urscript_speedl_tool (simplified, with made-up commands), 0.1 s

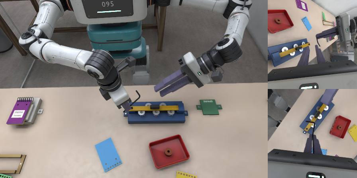R -58 583 341, 19 98 7, 47 -3 -88, 5. L 71 542 383, -79 60 -13, -62 -78 9, 25. Base. Camera 730, -4 81 59, 100 5 0

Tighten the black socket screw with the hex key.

right: speedl(in_tool([0.089, -0.007, 0.007, -0.14, 0.16, 0.56]), a=5)
right: rq_move(255)
left: speedl(in_tool([-0.001, 0.046, 0.028, -0.08, 0.24, -0.62]), a=5)
left: rq_move(204)
set_base([0.000, 0.000, 0.00])
